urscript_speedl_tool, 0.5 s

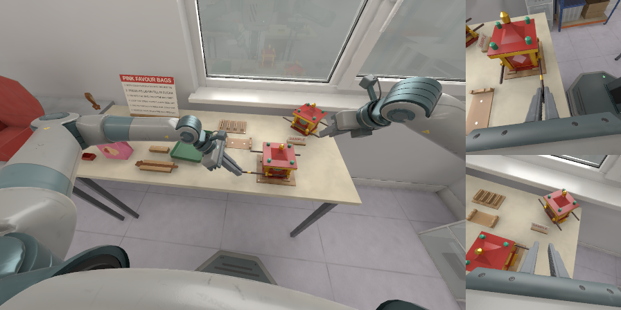R 347 389 425, -3 84 55, 100 0 6, 25. L 21 524 349, 61 79 -7, -11 0 -99, 7. Base. Camera 570, 0 77 64, 100 0 0

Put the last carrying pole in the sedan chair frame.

speedl(in_tool([0.000, 0.000, 0.000, 0.00, 0.00, 0.00]), a=5) # right
rq_move(205) # right
speedl(in_tool([0.089, 0.000, 0.067, 0.00, 0.00, 0.00]), a=5) # left
rq_move(255) # left
set_base([0.000, 0.000, 0.000])
